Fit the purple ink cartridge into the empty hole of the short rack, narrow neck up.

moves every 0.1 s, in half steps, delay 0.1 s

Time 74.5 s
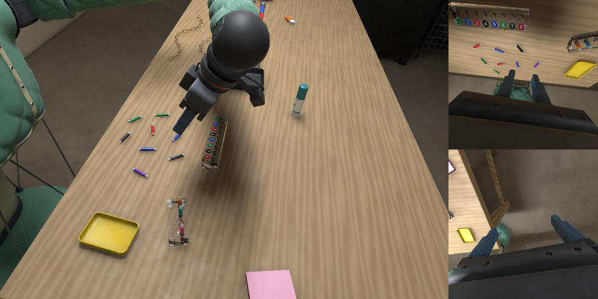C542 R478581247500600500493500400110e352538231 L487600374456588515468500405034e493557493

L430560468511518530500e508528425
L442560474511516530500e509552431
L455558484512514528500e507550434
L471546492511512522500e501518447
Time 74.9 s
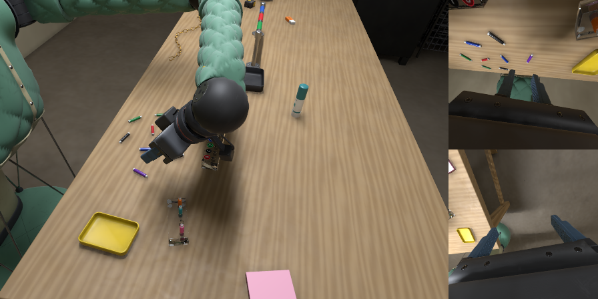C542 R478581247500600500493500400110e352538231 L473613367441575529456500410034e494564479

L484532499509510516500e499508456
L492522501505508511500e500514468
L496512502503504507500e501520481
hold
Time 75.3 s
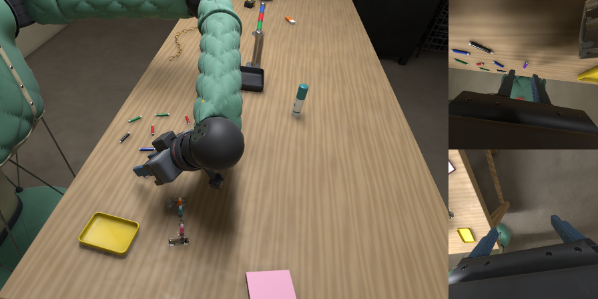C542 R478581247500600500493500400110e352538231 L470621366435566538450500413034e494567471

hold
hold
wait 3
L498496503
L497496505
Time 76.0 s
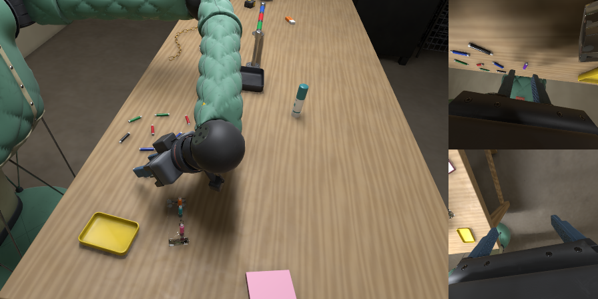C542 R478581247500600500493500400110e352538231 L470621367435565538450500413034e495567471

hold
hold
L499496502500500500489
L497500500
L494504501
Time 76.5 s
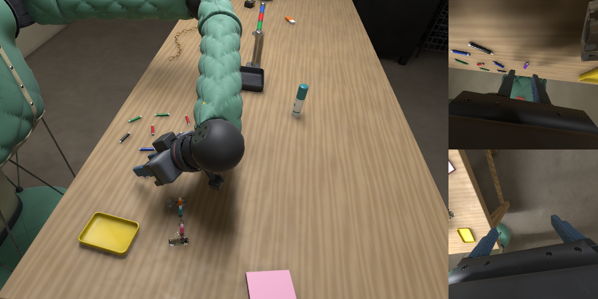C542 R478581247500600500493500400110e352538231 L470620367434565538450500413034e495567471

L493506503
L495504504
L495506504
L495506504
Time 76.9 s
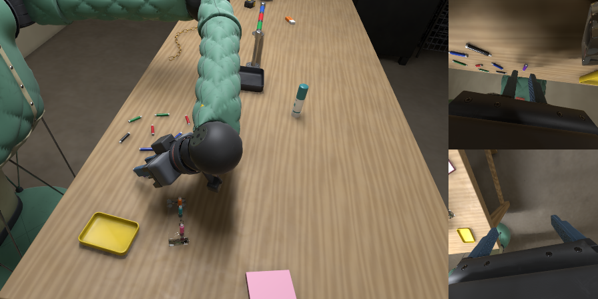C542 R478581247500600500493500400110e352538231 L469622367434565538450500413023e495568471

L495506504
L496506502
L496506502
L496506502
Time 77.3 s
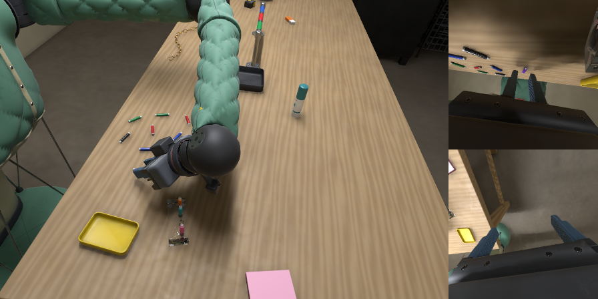C542 R478581247500600500493500400110e352538231 L468624367434565538450500413023e495570472

L496506502
L499504502
L499504502
hold
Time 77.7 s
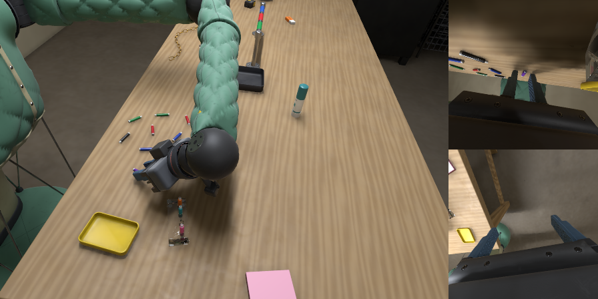C542 R478581247500600500493500400110e352538231 L468626367434565538450500413023e495571472

L496502502
L497502500
L499498502
hold
hold
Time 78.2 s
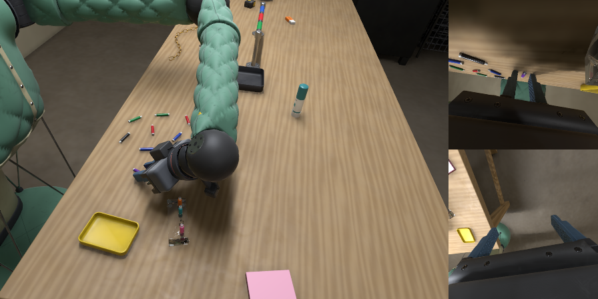C542 R478581247500600500493500400110e352538231 L468626367434565538450500413023e495571471

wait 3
L498498503498502499476
hold
L497496500500500500500
hold
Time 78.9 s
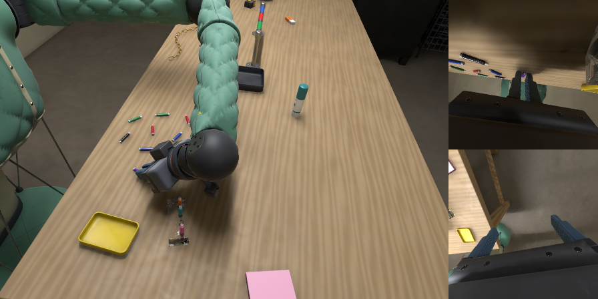C542 R478581247500600500493500400110e352538231 L468626367435566538449500414006e495571471

hold
hold
L499490502496496492500
L501480498492494487500
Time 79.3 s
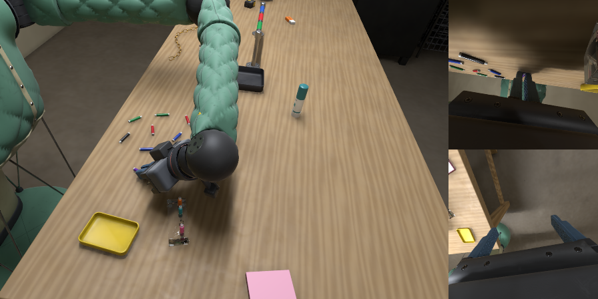C542 R478581247500600500493500400110e352538231 L468626367435565538449500414006e495571471

L505470493488490479500
L506466487485486473500
L509464484486484468500e493452510
L512464479486484468500e491446506
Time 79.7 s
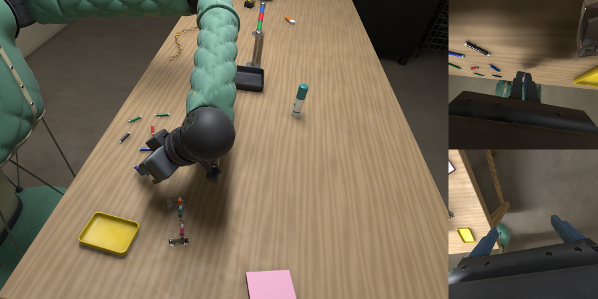C542 R478581247500600500493500400110e352538231 L469621365443577528456500410006e494564476

L513468475486484468500
L515470471487484469500
L518472471488486468500
L519474469488486468500
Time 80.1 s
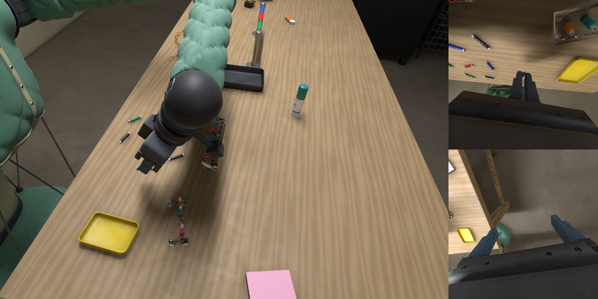C542 R478581247500600500493500400110e352538231 L473614359462591513468500405006e491550478

L518476467490484466500
L520478465490484466500e484450474
L521482466491486467500e482450470
L521484466492486465500
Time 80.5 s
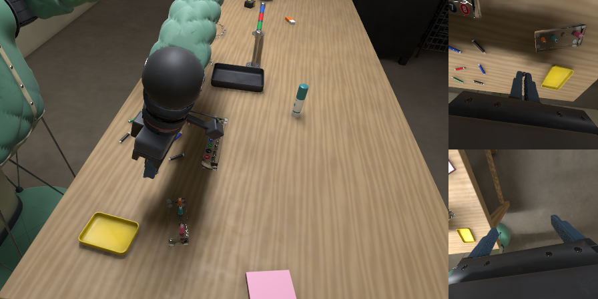C542 R478581247500600500493500400110e352538231 L477610351485599503479500402006e488538475

L521486466494486467500
L520486468494484467500
L521490470495484465500
L519492472497486466500
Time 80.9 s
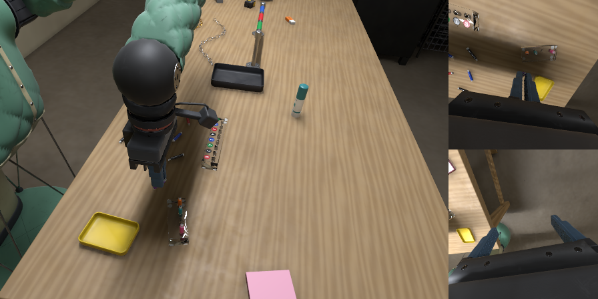C542 R478581247500600500493500400110e353538231 L482608344509600499490500401006e483527468

L519494472498486464500
L520498475498486464500
L518498478500484466500e469462437
L516500484501484467500e466464433
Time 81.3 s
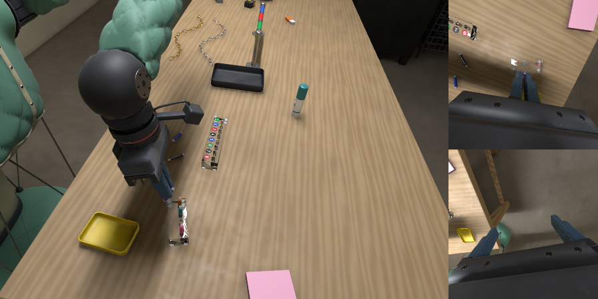C542 R478581247500600500493500400110e353538231 L487608338534594500500500400006e476518458

L512502486501486464500
L511506491502486465500
L508506496502488472500
L506506499503490478500
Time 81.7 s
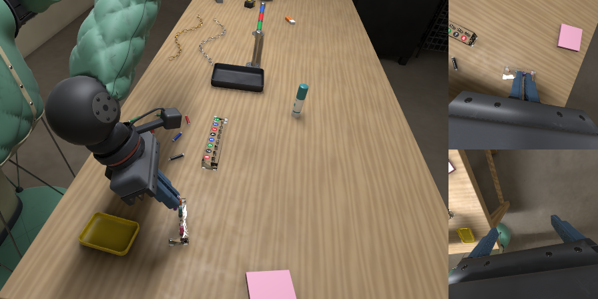C542 R478581247500600500493500400110e353537231 L490609335553584505510500401006e471512448

L500504503503494485500
L499500504501496491500
L499498502499498494500
hold
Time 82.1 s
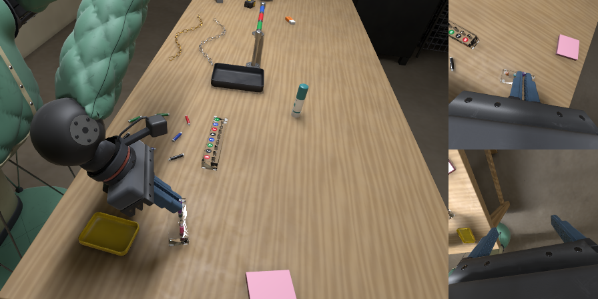C542 R478581247500600500493500400110e353537231 L491610335563577510516500401006e467509442

hold
hold
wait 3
L499500502
L499504502
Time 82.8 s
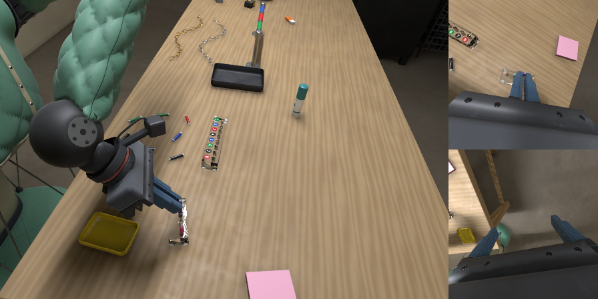C542 R478581247500600500493500400110e353537231 L491610334564577510516500401006e467509441

L500506500
L500508500
L500508500
L500508500498500499500
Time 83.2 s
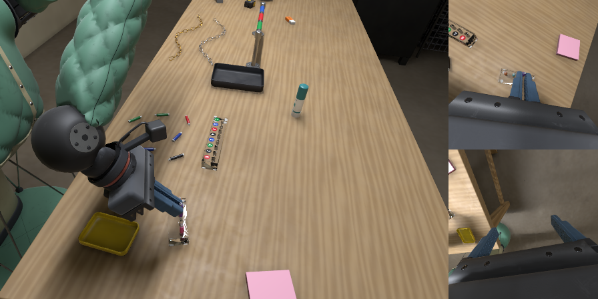C542 R478581247500600500493500400110e353537231 L491613334563577510516500401006e467510440

L499506502
L498508503
L499506502
L499506502
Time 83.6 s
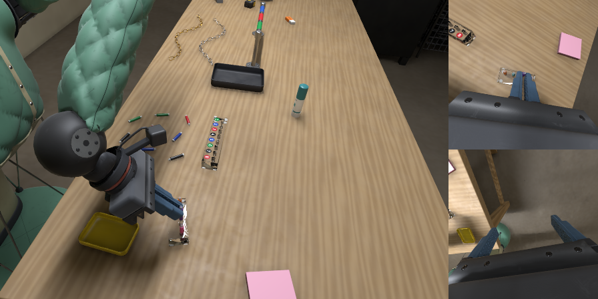C542 R478581247500600500493500400110e353537231 L491615334564576510516499401006e468511440

L499504502
L498504503
L498504503
L498504503
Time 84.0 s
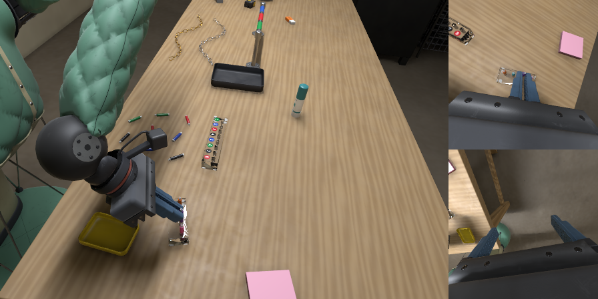C542 R478581247500600500493500400110e353537231 L491616334564576509516499401006e468512439

L499506502
L499506502
L497506500
L496506502
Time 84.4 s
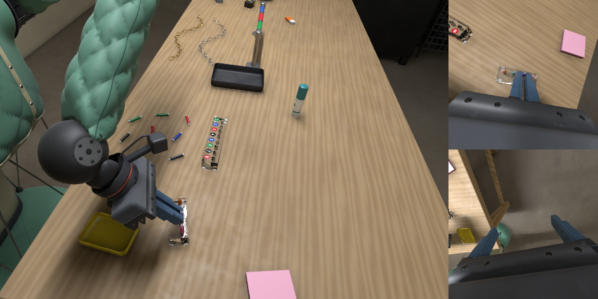C542 R478581247500600500493500400110e353537231 L492618334564576510516499401006e468513439

L498506503
L499504502
hold
hold
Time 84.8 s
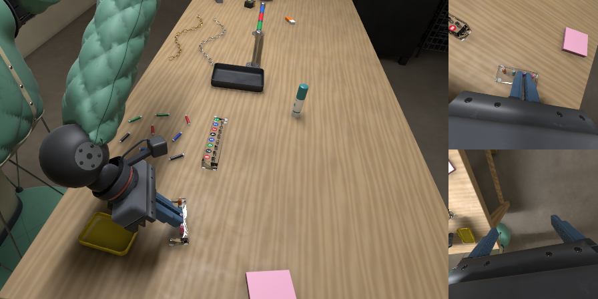C542 R478581247500600500493500400110e353537231 L491620334564576510516499401006e469514438

hold
L498496503500500500510
L498496503500500500503
hold
L499498502
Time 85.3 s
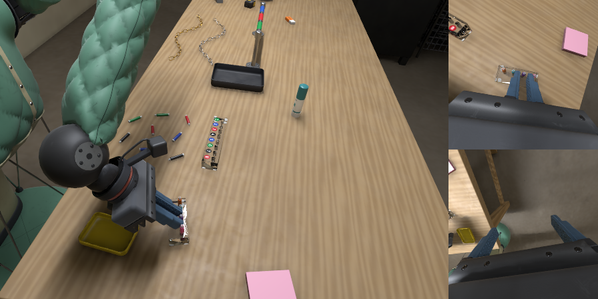C542 R478581247500600500493500400110e353537231 L491620334564576510516499401014e469514438

hold
hold
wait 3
L494488501
L492476501
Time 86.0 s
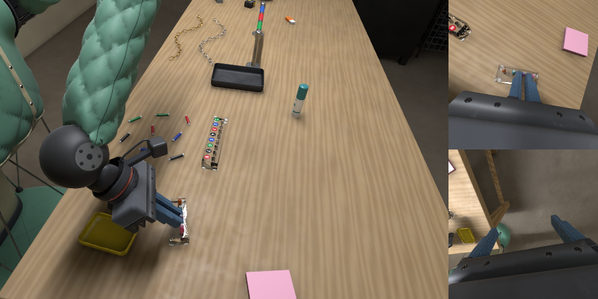C542 R478581247500600500493500400110e353537231 L491620334564576510516499401008e469514438

L487464501
L483458500
L483460500
L488464499e491490496
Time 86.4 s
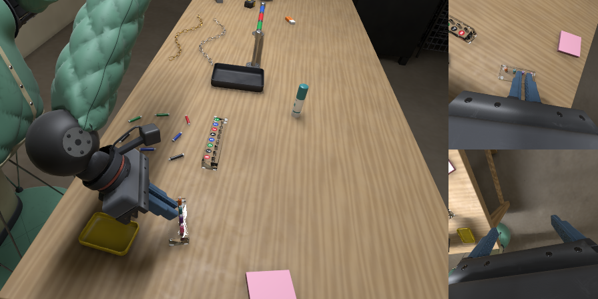C542 R478581247500600500493500400110e353537231 L489613334564576510516499401008e467511439

L493476500
hold
hold
hold
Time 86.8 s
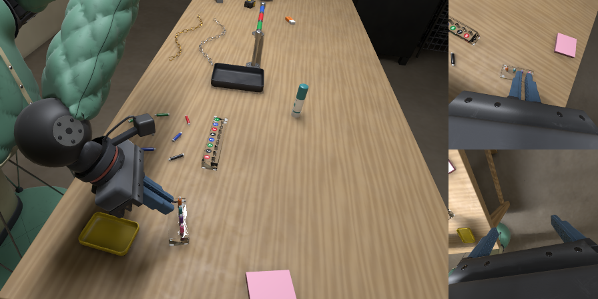C542 R478581247500600500493500400110e353537231 L487609333564576510516499401008e465508440

L491474503500500500540
L480450501500500500540
L474432499500500500540
L472426498499500502540
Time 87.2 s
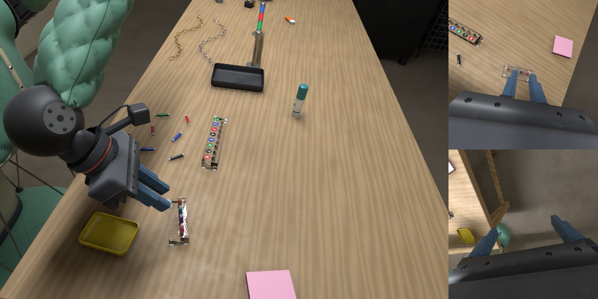C542 R478581247500600500493500400110e353537231 L485603333564577510516499401035e464506441

L480438498500500500534
L486458500
L490480500
L496492502
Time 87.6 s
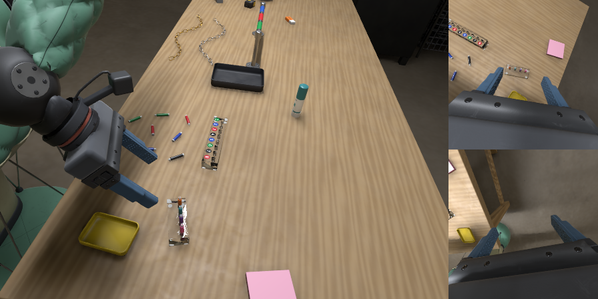C542 R478581247500600500493500400110e353537231 L481592332564577510516499401080e461500443

hold
hold
hold
hold
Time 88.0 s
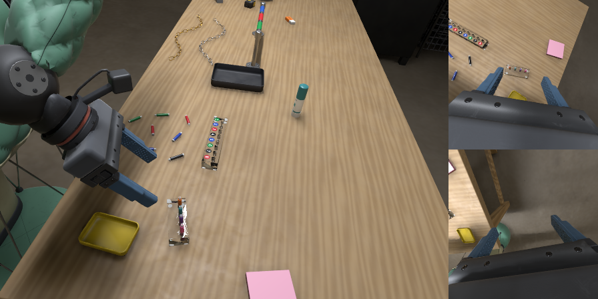C542 R478581247500600500493500400110e353537231 L481592332564577510516499401080e460500444

hold
hold
hold
hold
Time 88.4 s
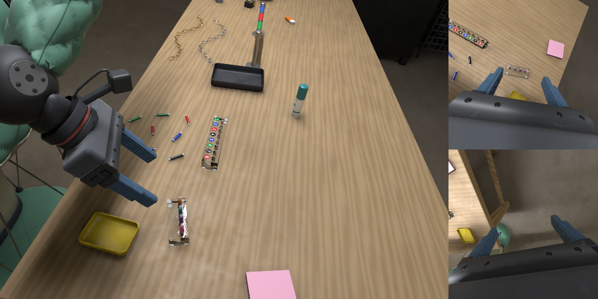C542 R478581247500600500493500400110e353537231 L481592333564577510516499401080e460500444

hold
hold
hold
hold
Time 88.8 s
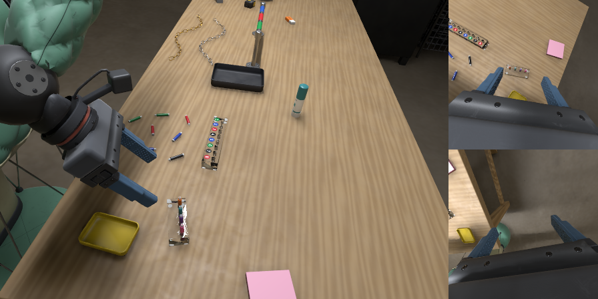C542 R478581247500600500493500400110e353537231 L481592333564577510516499401080e460500444

done
